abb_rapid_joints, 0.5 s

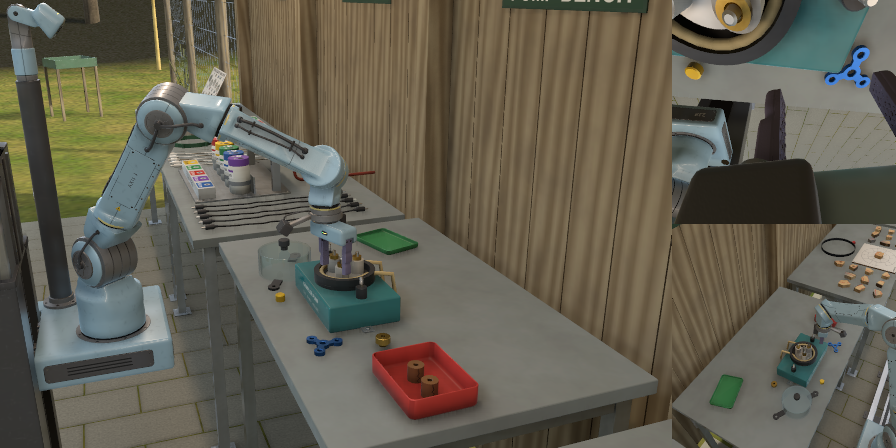R joints 53 29 31 93 -38 74 -57, 501 -265 137, 0 -1 -100, 35 -94 0, 61. Torso joints 395. Base. Camera 103 -1548 671, 30 90 -32, 95 -32 -1
MoveAbsJ [52.5,28.9,31.4,93.2,-37.6,73.8,-57.2], vmax, fine, tool0;
g_MoveTo 60.7;
Set_torso [395.3];
Set_base [0.0,0.0,0.0];

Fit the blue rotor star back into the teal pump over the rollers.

MoveAbsJ [63.2,32.9,32.3,101.3,-38.4,61.0,-67.3], vmax, fine, tool0;
Set_base [0.0,-0.1,0.0];
